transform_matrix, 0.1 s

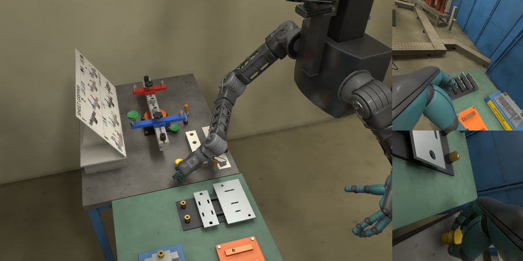R 609 -76 32, 22 -52 -82, 92 39 0, 26, tips 15 27 124, 24 66 125, 6 68 125, -10 41 59. L 327 542 403, 64 -45 -62, -40 -89 24, 96, tips 15 12 123, 21 -106 124, 4 -106 125, -13 -107 122. Base. Camera 908 959 1202, -26 -71 -65, -93 36 -3
right matrix: -0.317 0.922 0.221 0.609 0.758 0.387 -0.524 -0.076 -0.569 0.001 -0.822 0.032; gripper: 0.026; thumb: 0.015 0.027 0.124; index: 0.024 0.066 0.125; middle: 0.006 0.068 0.125; ring: -0.010 0.041 0.059
left matrix: 0.661 -0.399 0.635 0.327 -0.098 -0.885 -0.455 0.542 0.744 0.238 -0.625 0.403; gripper: 0.096; thumb: 0.015 0.012 0.123; index: 0.021 -0.106 0.124; middle: 0.004 -0.106 0.125; ring: -0.013 -0.107 0.122
base: 0.000 0.000 0.000

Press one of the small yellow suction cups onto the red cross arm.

right matrix: -0.317 0.922 0.221 0.609 0.759 0.387 -0.524 -0.076 -0.569 0.002 -0.822 0.032; gripper: 0.011; thumb: 0.020 0.065 0.106; index: 0.021 0.046 0.118; middle: 0.005 0.048 0.116; ring: -0.010 0.042 0.056
